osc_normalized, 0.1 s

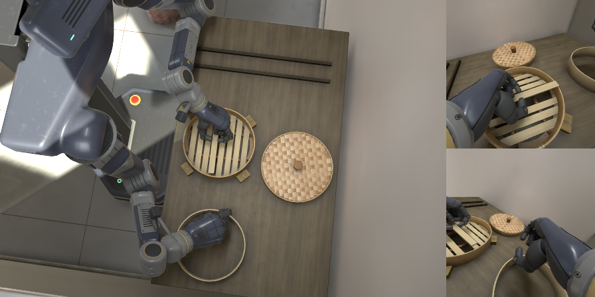R 379 -312 138, 20 47 -86, 87 31 37, 8, tips 18 30 106, 18 64 108, 7 44 74, -9 40 66, -21 39 59. L 339 -97 62, 1 -50 -86, -100 -1 0, 5, tips 18 -32 106, 18 -60 108, 7 -44 68, -10 -41 61, -22 -40 55. Base. Camera 425 -422 1463, -4 21 -98, 99 14 -1

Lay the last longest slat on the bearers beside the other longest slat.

[0.000, 0.000, 0.000, 0.000, 0.000, 0.000, 0.82, 0.000, 0.000, 0.000, 0.000, 0.000, 0.000, 0.000, 0.000, 0.000, 0.000, 0.000, 0.000, 0.000, 0.000, 0.000, -0.003, 0.000, -0.065, 0.001, -0.006, 0.007, 0.95, 0.000, 0.000, 0.000, 0.000, 0.000, 0.000, 0.000, 0.000, 0.000, 0.000, 0.000, 0.000, 0.000, 0.000, 0.000, 0.000, 0.000, 0.000]
